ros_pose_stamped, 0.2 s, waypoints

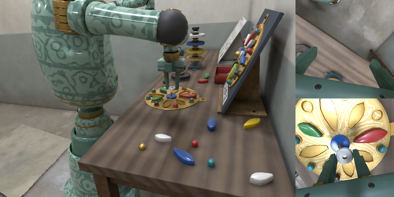R 402 -88 60, 0 -1 -100, 90 -43 0, 34. L 353 359 221, 1 0 -100, 0 100 0, 110. Base. Camera 281 -929 388, 1 91 -41, 100 -5 -8
right_pose: {position: {x: 0.4024, y: -0.0885, z: 0.0605}, orientation: {x: 0.845, y: 0.535, z: -0.005, w: 0.003}}
right_gripper: {position: 0.0336}
left_pose: {position: {x: 0.3526, y: 0.3591, z: 0.2208}, orientation: {x: 0.000, y: 1.000, z: 0.002, w: 0.006}}
left_gripper: {position: 0.1100}
base: {forward: 0.0000, left: 0.0000, turn_left: 0.000}

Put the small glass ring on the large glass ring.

right_pose: {position: {x: 0.3987, y: -0.0748, z: 0.0520}, orientation: {x: 0.845, y: 0.535, z: -0.003, w: 0.001}}
right_gripper: {position: 0.0277}
left_pose: {position: {x: 0.3527, y: 0.3589, z: 0.2209}, orientation: {x: 0.000, y: 1.000, z: 0.001, w: 0.006}}
base: {forward: 0.0001, left: -0.0001, turn_left: 0.001}
